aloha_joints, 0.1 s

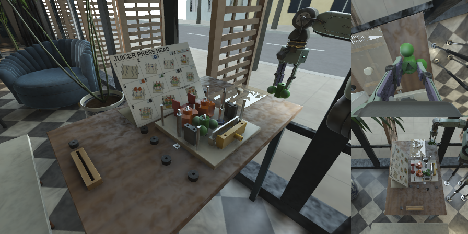R joints 109 103 -76 112 -73 98 -69, 500 -344 132, 0 0 -100, -96 27 -1, 34. Torso joints 612. Base. Camera 273 478 422, 64 -55 -54, -66 -75 -1
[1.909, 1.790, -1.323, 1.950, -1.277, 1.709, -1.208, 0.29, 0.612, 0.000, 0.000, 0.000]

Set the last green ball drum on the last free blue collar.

[1.865, 1.843, -1.273, 2.004, -1.192, 1.713, -1.019, 0.20, 0.612, 0.000, 0.000, 0.000]
